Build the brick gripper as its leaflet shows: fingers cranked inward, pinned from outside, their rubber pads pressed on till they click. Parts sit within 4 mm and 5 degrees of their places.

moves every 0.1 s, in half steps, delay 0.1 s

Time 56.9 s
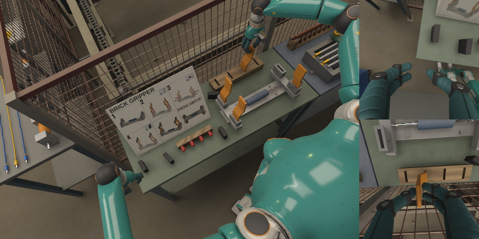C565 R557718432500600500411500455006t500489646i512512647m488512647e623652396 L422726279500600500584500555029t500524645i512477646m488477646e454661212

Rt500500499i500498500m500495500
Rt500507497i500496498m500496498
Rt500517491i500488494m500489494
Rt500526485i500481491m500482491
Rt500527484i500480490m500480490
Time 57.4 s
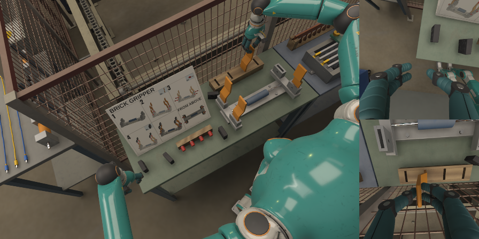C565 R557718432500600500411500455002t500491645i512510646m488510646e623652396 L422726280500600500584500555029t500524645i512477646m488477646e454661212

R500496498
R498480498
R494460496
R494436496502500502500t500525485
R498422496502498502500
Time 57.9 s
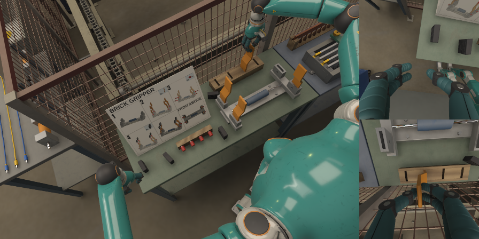C565 R556713432500600500411500455002t500491645i512510646m488510646e623650396 L422726280500600500584500555029t500524645i512477646m488477646e454661212

R506426496500490500500
R512444495500480500500
R516464493500464500500
R516474493500448500500
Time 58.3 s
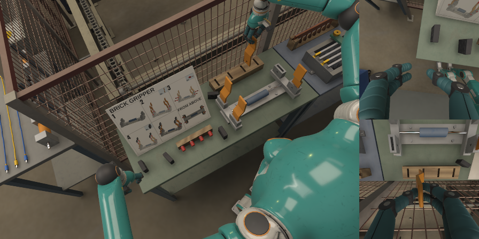C565 R558699431499600501417500445002t500492645i512510646m488511646e625646394 L422726280500600500584500555029t500524645i512477646m488477646e454661212

R517480491500442500500
R519484491500442500500
R523486490500442500500
R523486490500442498500e524494492
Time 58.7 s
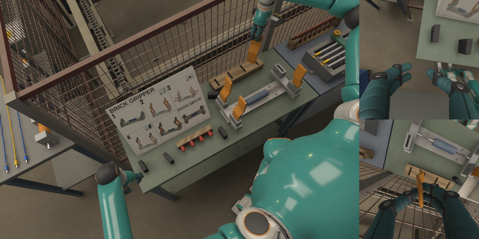C565 R562695429499600500447500415002t500492645i512510646m488511646e629646393 L422726280500600500584500555029t500524645i512477646m488477646e454661212

R523488488500442500500e522496495
R521488489500440500500e522498495
R523488490500442500500e526498492
R523490488500442500500t500524486i500479489e524502494
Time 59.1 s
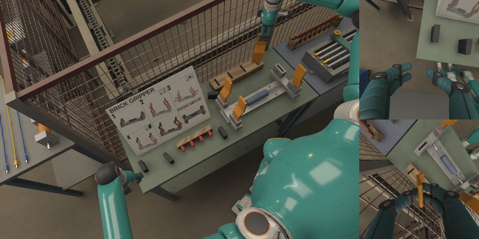C565 R567694428500600500484500401002t500492645i512510646m488511646e633646392 L422725280500600500584500555029t500524645i512477646m488477646e454661212

R523490488500442500500e526498492
R525490488502442500500e527498490
R525490488502442500500
R523492488500442500500
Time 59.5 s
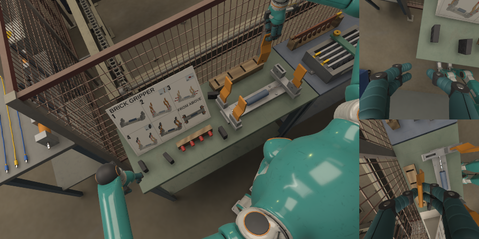C565 R573692425499600501534501406002t500492645i512510646m488511646e640646390 L422726280500600500584500555029t500524645i512477646m488477646e454661212

R523492490500442500500
R525492490500442498500
R525490488500442498500
R523490488500442500500
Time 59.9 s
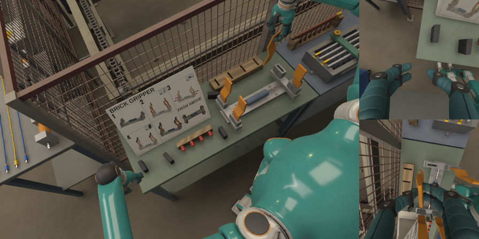C565 R578691423500600500567500426002t500492645i512510646m488511646e644646389 L422726280500600500584500555029t500524645i512477646m488477646e454661212

R523490488500442500500
R525490488500442500500m500479489
R525492488500440500500
R523492490500440500500
